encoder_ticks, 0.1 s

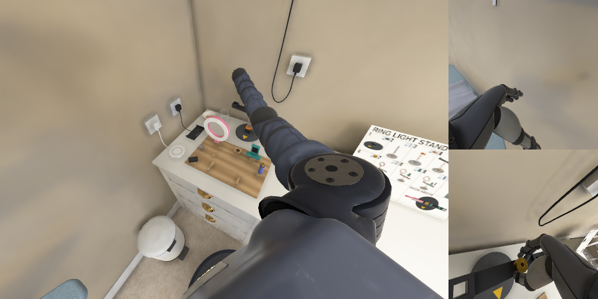R joints 62 36 -2 30 -18 -91 83, 557 -673 203, 2 1 -100, -41 -91 -2, 26, tips 15 26 125, 24 66 125, 7 68 125, -9 41 57, -22 41 51. L joints 72 117 -68 135 45 -53 133, 428 501 429, 76 -21 -62, -26 -96 0, 96, tips 15 12 123, 21 -106 124, 4 -106 125, -13 -107 122, -28 -104 102. Torso joints 797. Base. Head -42 49. Camera 108 -51 704, 48 -43 -76, -67 -74 0
2751,2452,2028,2387,1841,1011,2989,26,15,26,125,24,66,125,7,68,125,-9,41,57,-22,41,51,2865,3382,1269,3588,2564,1446,3563,96,15,12,123,21,-106,124,4,-106,125,-13,-107,122,-28,-104,102,797,0,0,2048,1571,2610

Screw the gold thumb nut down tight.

2626,2478,2061,2576,1912,1022,2839,30,15,25,124,24,68,125,7,70,125,-9,42,57,-22,41,52,2864,3383,1268,3587,2564,1447,3563,96,15,12,123,21,-106,124,4,-106,125,-13,-107,122,-28,-104,102,797,0,0,2048,1571,2610
